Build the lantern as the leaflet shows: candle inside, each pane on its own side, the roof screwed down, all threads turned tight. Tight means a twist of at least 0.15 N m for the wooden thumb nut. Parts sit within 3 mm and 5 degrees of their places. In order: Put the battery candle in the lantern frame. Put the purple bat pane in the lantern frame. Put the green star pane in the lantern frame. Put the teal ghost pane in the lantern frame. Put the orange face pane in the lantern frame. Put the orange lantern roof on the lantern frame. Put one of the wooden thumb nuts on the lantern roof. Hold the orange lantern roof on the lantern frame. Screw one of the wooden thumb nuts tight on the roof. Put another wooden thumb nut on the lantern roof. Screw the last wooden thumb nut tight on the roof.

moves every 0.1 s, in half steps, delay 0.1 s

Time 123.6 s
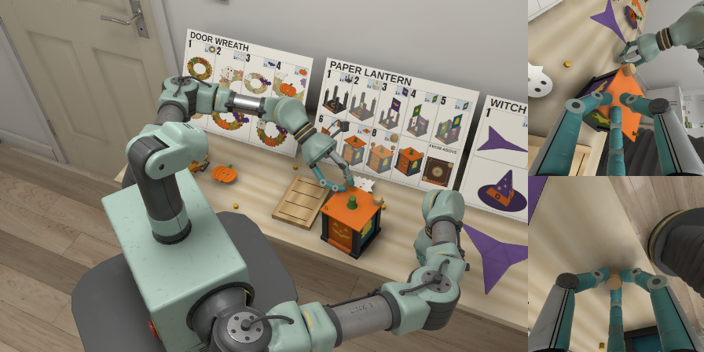C548 R568821459499600500400499497018t500481646i512508646m485509645e547747393 L520793505560552439537415463013t500515647i512493647m488493647e416749547

R483402504500470500500t500516492i483487488m518488489 Lm496491503
R477390508500458500500
R474386511500452500500
R469388513500450500500 Lm496491502
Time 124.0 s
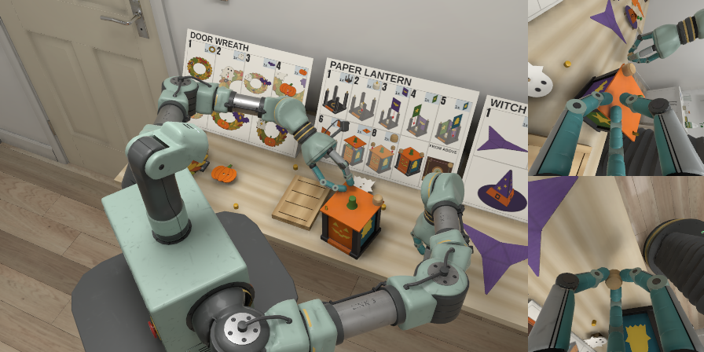C548 R565808460500600500402500481018t500481646i512508646m485509646e549739392 L520793505560552439537415463013t500515647i512493647m488493647e416749547

R463394515500448500500 Li505492502
R453406519500448500500
R442420524499448502500
R427438530499448502500
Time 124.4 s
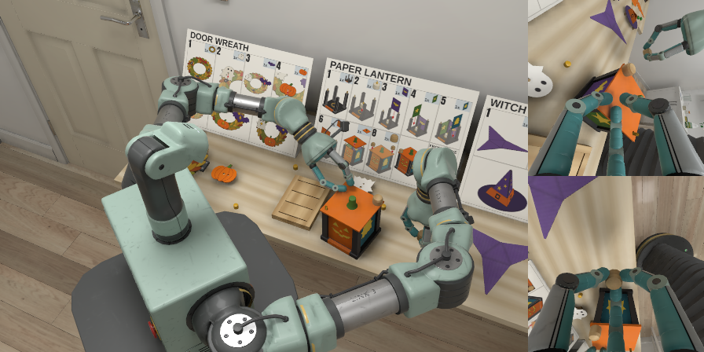C548 R560792463500600500411500455018t500481646i512508646m485509646e549727393 L520793505560552439537415463013t500515647i512493647m488493647e416749547

R416452534499448502500
R405464541500448500500 Lm496490502
R399474544502450501500
R396482546502450501500i483487489m517488489
